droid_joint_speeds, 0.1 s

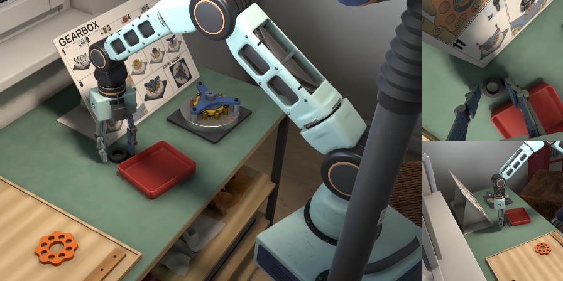R joints -20 48 -4 81 4 50 26, 585 183 25, 0 1 -100, -19 -98 -1, 59. Torso joints 272. Base. Camera -346 660 903, 59 -50 -63, -62 -78 4

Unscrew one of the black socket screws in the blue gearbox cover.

[0.00, -0.13, -0.01, 0.00, -0.01, 0.12, 0.01, 0.57, 0.000, 0.000, 0.000, 0.00]
